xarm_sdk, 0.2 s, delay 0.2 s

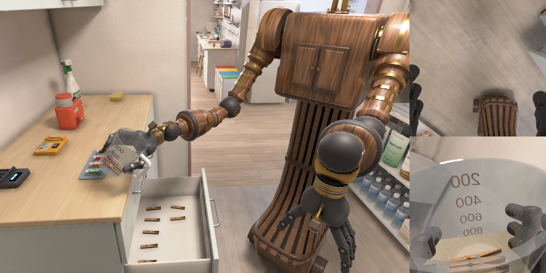R 824 -326 503, 100 7 3, 4 -84 54, 77, tips 0 -52 145, 23 40 147, 0 42 146, -23 44 147. L 699 236 449, 0 0 -100, 0 -100 0, 126, tips 0 76 145, 23 -74 147, 0 -74 147, -23 -74 147. Camera 1178 305 922, -69 -56 -46, -64 77 2
right.set_servo_cartesian([824.1, -326.5, 502.7, 86.8, -57.3, 96.7])
right.set_gripper_position(517)
right.move_thumb(0.0, -52.2, 144.6)
right.move_index(23.0, 40.1, 146.7)
right.move_middle(0.0, 42.2, 146.3)
right.move_ring(-23.0, 44.1, 146.8)
left.set_servo_cartesian([698.8, 236.0, 449.5, -179.9, -0.2, 0.1])
left.set_gripper_position(850)
left.move_thumb(0.0, 75.8, 144.9)
left.move_index(23.0, -74.1, 146.5)
left.move_middle(0.0, -74.1, 146.5)
left.move_ring(-23.0, -74.1, 146.5)

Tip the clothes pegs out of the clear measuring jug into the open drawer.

right.set_servo_cartesian([784.1, -428.7, 519.1, 75.5, -66.7, 92.7])
right.set_gripper_position(415)
right.move_thumb(0.0, -31.8, 145.3)
right.move_index(23.0, 26.1, 145.3)
right.move_middle(0.0, 28.3, 144.5)
right.move_ring(-23.0, 29.0, 144.9)
left.set_servo_cartesian([698.6, 236.0, 449.7, -179.9, -0.3, 0.1])
left.move_thumb(0.0, 76.0, 144.9)
